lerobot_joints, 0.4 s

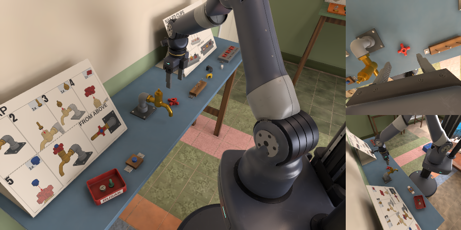R joints 62 48 74 0 58 -26, 305 -456 122, 1 0 -100, -59 -81 -1, 72. Torso joints 548. Camera 352 394 686, -4 -75 -66, -100 1 6
{"j1.pos": 61.9, "j2.pos": 47.8, "j3.pos": 74.5, "j4.pos": 0.5, "j5.pos": 57.8, "j6.pos": -26.1, "grip.pos": 66, "t1.pos": 548.4}

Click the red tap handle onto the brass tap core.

{"j1.pos": 61.9, "j2.pos": 54.3, "j3.pos": 75.2, "j4.pos": 0.5, "j5.pos": 50.6, "j6.pos": -31.7, "grip.pos": 66, "t1.pos": 548.5}
